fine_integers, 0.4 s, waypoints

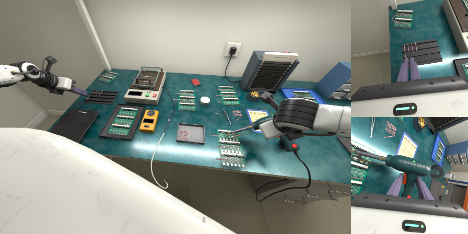R 562 -198 117, 56 -32 -76, 43 -67 60, 46. L 400 742 68, 53 18 -82, 34 -94 1, 7. Base. Head 27 50. Camera 139 35 520, 57 29 -76, 45 -89 0
56196,-19783,11713,23965,8355,6123,4561,40031,74249,6791,-28706,-5112,-8927,681,0,0,0,4711,8707

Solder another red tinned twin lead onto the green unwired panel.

56225,-19743,11818,24026,8377,6163,4310,39804,75945,4376,-28454,-5408,-8943,841,5,-4,-3,4684,8707
